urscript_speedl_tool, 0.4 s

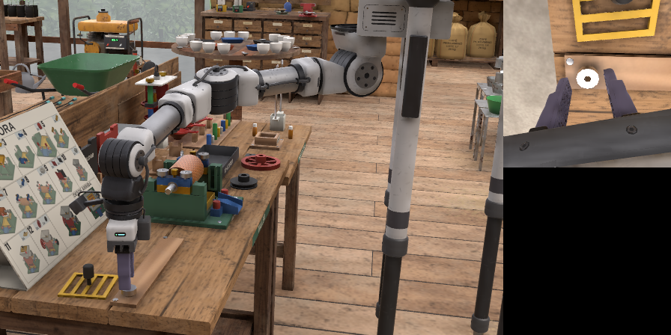R -214 554 1077, 0 100 -1, -6 1 100, 40. Base. Camera 1399, 1 30 95, 100 -2 0

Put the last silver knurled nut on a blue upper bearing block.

speedl(in_tool([0.000, 0.001, 0.029, 0.00, 0.00, 0.00]), a=5)
rq_move(255)
set_base([0.000, 0.000, 0.000])
